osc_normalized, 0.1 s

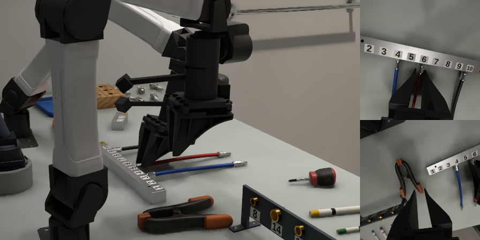R 267 -210 920, -2 0 -100, 8 100 0, 21. L 270 -25 827, -27 -1 -96, -14 99 2, 19. Camera -98 -1124 1278, 36 88 -30, 93 -37 2

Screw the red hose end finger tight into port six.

[0.000, -0.001, 0.000, 0.000, 0.000, 0.000, 0.44, -0.001, 0.001, 0.000, 0.040, 0.002, -0.002, 1.00]
